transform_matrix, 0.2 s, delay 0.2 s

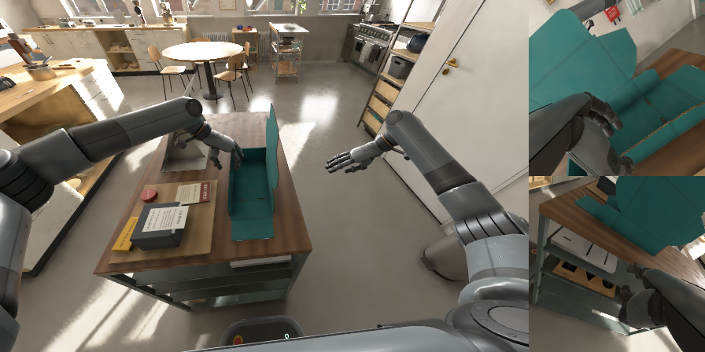R 582 -404 913, -3 -7 -100, 24 97 -8, 49, tips 28 82 94, 33 142 96, 6 153 101, -22 144 97. L 610 83 972, -1 0 -100, 0 100 0, 42, tips 17 -18 124, 26 -76 125, 6 -76 124, -15 -76 121. Base. Camera 130 -7 1410, 69 -6 -72, -9 -100 0
right matrix: -0.971 0.237 -0.028 0.582 0.238 0.969 -0.071 -0.404 0.010 -0.075 -0.997 0.913; gripper: 0.049; thumb: 0.028 0.082 0.094; index: 0.033 0.142 0.096; middle: 0.006 0.153 0.101; ring: -0.022 0.144 0.097
left matrix: -1.000 -0.003 -0.008 0.610 -0.003 1.000 0.000 0.083 0.008 0.000 -1.000 0.972; gripper: 0.042; thumb: 0.017 -0.018 0.124; index: 0.026 -0.076 0.125; middle: 0.006 -0.076 0.124; ring: -0.015 -0.076 0.121
base: 0.000 0.000 0.000

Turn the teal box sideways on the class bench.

right matrix: -0.971 0.237 -0.028 0.582 0.238 0.969 -0.071 -0.404 0.010 -0.076 -0.997 0.913; thumb: 0.028 0.082 0.093; index: 0.034 0.142 0.096; middle: 0.006 0.152 0.102
left matrix: -1.000 -0.003 -0.008 0.607 -0.003 1.000 0.000 0.085 0.008 0.000 -1.000 0.931; gripper: 0.026; thumb: 0.017 -0.025 0.124; index: 0.026 -0.067 0.125; middle: 0.006 -0.067 0.124; ring: -0.015 -0.069 0.121
